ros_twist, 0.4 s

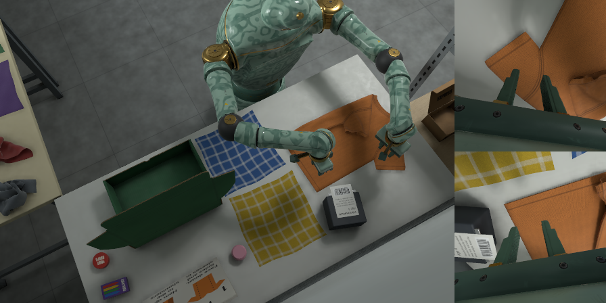R 646 -92 900, 9 10 -99, -99 5 -9, 37. L 697 179 869, 1 12 -99, -97 -24 -4, 35. Base. Camera 938 -533 2210, -35 13 -93, 44 89 -5

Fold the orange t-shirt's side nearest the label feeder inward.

right_twist: {linear: {x: 0.030, y: -0.001, z: -0.021}, angular: {x: 0.09, y: -0.01, z: -0.63}}
right_gripper: {position: 0.034}
left_twist: {linear: {x: 0.029, y: 0.010, z: -0.015}, angular: {x: 0.06, y: 0.04, z: -0.64}}
left_gripper: {position: 0.035}
cmd_vel: {linear: {x: 0.000, y: 0.000}, angular: {z: 0.000}}
